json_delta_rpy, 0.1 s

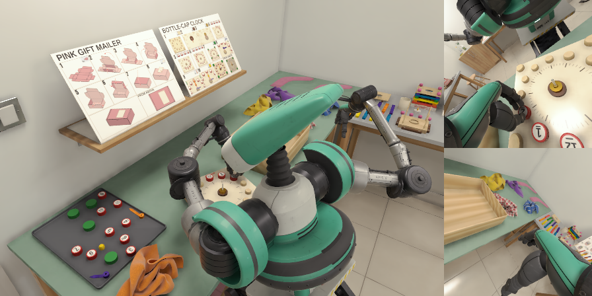R 223 -587 206, 1 2 -100, 65 -76 -1, 96, tips 15 -12 123, 21 106 124, 4 106 125, -13 107 122, -28 104 102. L 436 -174 65, 0 0 -100, 97 26 0, 12, tips 15 -34 124, 24 -61 125, 6 -61 125, -10 -40 63, -21 -39 56. Base. Camera -239 528 824, 61 -57 -55, -68 -73 1

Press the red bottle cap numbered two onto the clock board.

{"left": {"position": {"x": -0.3, "y": 3.7, "z": 11.4}, "rotation": {"roll": -0.1, "pitch": 0.1, "yaw": 3.4}, "grip": 0.41, "thumb": {"thumb_x": -0.3, "thumb_y": 2.0, "thumb_z": -0.3}, "middle": {"middle_x": 0.0, "middle_y": -1.8, "middle_z": 0.1}}}
